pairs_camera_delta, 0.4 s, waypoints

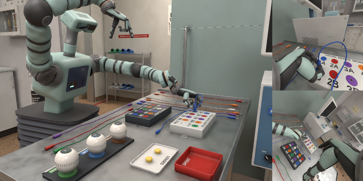R -63 -235 918, 1 98 21, 94 7 -33, 61, tips 13 -11 103, 13 89 104, 5 37 63. L 265 81 957, 14 85 -50, -99 7 -16, 1, tips 18 -30 90, 15 -49 92, 5 -38 52. Base. Camera 1194, 0 -98 -21

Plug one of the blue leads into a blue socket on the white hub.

R: position x=+1 y=+0 z=-1 grip=-1 thumb thumb_x=+0 thumb_y=+0 thumb_z=+0 index index_x=+0 index_y=+0 index_z=+0 middle middle_x=+0 middle_y=+0 middle_z=+0 | L: position x=-1 y=+11 z=+0 rotation rx=+0.1 ry=+0.0 rz=+0.4 grip=-1 thumb thumb_x=+2 thumb_y=-23 thumb_z=-18 index index_x=+6 index_y=+23 index_z=-18 middle middle_x=+0 middle_y=+0 middle_z=+1 | base forward=+0 left=+0 turn_left=+0.0
